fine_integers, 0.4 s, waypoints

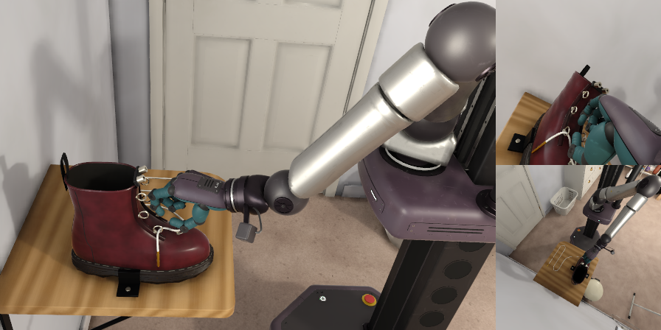R 561 153 132, 53 -14 -84, 80 -24 55, 5, tips 18 32 106, 18 61 108, 6 43 74, -10 40 66, -21 39 59. Base. Camera 507 815 748, -10 -80 -59, -99 5 11
56064,15262,13172,21168,15865,4963,492,1788,3237,10624,1801,6144,10755,597,4315,7398,-963,4000,6582,-2131,3905,5929,0,0,0

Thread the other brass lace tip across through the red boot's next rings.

51394,12677,17373,22915,14065,4910,474,1777,3222,10593,1792,6117,10741,600,4305,7358,-973,3989,6603,-2150,3912,5935,-10,12,-2
